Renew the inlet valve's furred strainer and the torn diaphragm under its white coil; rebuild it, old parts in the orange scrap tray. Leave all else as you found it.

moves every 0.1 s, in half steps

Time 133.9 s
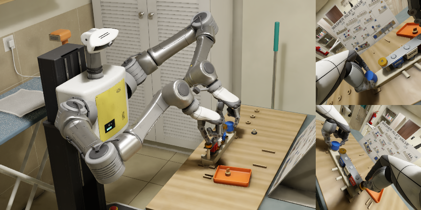C525 R535712623504600500600496501000t517541634i518560635m506547580r489543572e446695566 L558721671504600499416503554015t515472634i517428635m507453572r489455563e543648773

L501498502498594501500t501485496m500500497r500499498e495522568
L501498502498592501500t501486497m500499498
L500498500498588501500t501486497m500499498r500498499
L502498499498580501500t501486497m500499499
L504498498498580501500t501486496e519538498
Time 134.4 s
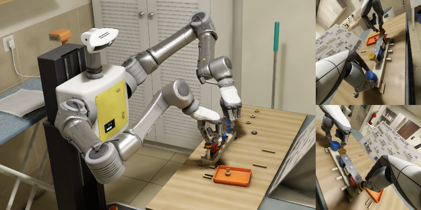C525 R535712623504600500600496501000t517541634i518560635m506547580r489543572e446695566 L558722672502600497480503598016t515472634i517428635m507452568r489453560e541650783

L502498499499582503500t501486496e539578494
L503498501499586503500t501486497
L500498500499590503500t501485497
L499498498501594502500t500486497
L499498498502594504500t500486497e533552416
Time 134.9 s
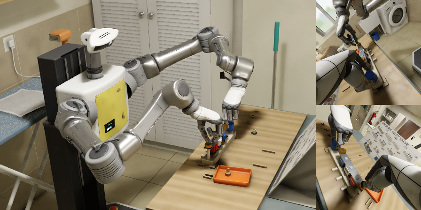C525 R535712623504600500600496501000t517541634i518560635m506547580r489543572e446695566 L558721672499600496553503585015t515471634i517428635m507452568r489453560e550667776

L499498498502594504500t501487496
L497498497501596502500t500487497
L497498497501588502500t500487497e512526399
Rt500499501 L497498497503574501500t501487497
L497498497503556501500t501487497
